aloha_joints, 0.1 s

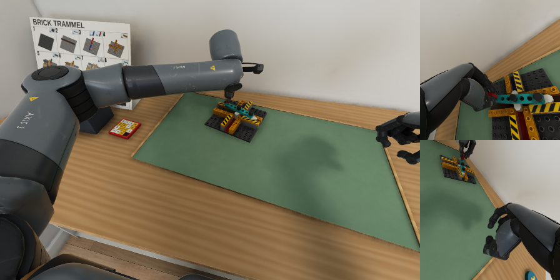R joints 27 121 -26 128 113 -38 4, 500 -334 123, 0 0 -100, 90 43 0, 8, tips 17 29 108, 25 63 109, 6 44 75, -13 40 66. L joints 79 50 -73 95 55 -73 72, 689 88 87, 0 0 -100, -100 -9 0, 8, tips 16 -32 124, 24 -56 125, 6 -57 125, -13 -42 58. Torso joints 503. Base. Camera 127 19 458, 66 16 -73, 24 -97 0
[1.384, 0.866, -1.270, 1.656, 0.961, -1.282, 1.258, 0.08, 0.016, -0.032, 0.124, 0.024, -0.056, 0.125, 0.006, -0.057, 0.125, -0.013, -0.042, 0.058, 0.467, 2.108, -0.458, 2.234, 1.972, -0.658, 0.073, 0.08, 0.017, 0.029, 0.108, 0.025, 0.063, 0.109, 0.006, 0.044, 0.075, -0.013, 0.040, 0.066, 0.503, 0.000, 0.000, 0.000]

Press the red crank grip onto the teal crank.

[1.378, 0.864, -1.273, 1.658, 0.953, -1.278, 1.263, 0.00, 0.016, -0.038, 0.123, 0.024, -0.054, 0.124, 0.006, -0.052, 0.123, -0.014, -0.042, 0.059, 0.467, 2.108, -0.458, 2.234, 1.972, -0.658, 0.073, 0.08, 0.017, 0.030, 0.108, 0.025, 0.063, 0.109, 0.006, 0.044, 0.074, -0.013, 0.040, 0.066, 0.503, 0.000, 0.000, 0.000]
